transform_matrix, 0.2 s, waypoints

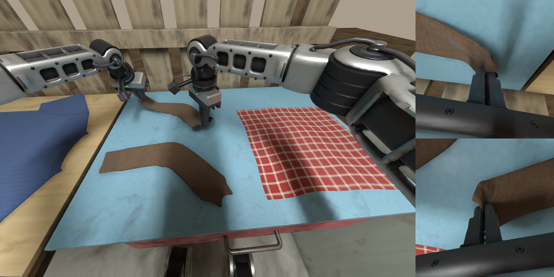R 510 36 193, 0 0 -100, 81 59 1, 4. L 642 302 197, 47 -1 -88, 1 100 0, 3. Base. Head 3 46. Camera 121 4 504, 69 4 -72, 5 -100 0
right matrix: -0.590 0.807 0.004 0.510 0.807 0.590 0.004 0.036 0.001 0.006 -1.000 0.193; gripper: 0.004
left matrix: -0.882 0.014 0.472 0.642 0.012 1.000 -0.007 0.302 -0.472 -0.001 -0.882 0.197; gripper: 0.003
base: 0.000 0.000 0.000
head: 0.053 0.801

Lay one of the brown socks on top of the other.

right matrix: -0.594 0.804 0.003 0.490 0.804 0.594 0.003 0.036 0.001 0.005 -1.000 0.227; gripper: 0.006
left matrix: -0.883 0.018 0.469 0.624 0.017 1.000 -0.005 0.302 -0.469 0.003 -0.883 0.230; gripper: 0.000
head: 0.045 0.802
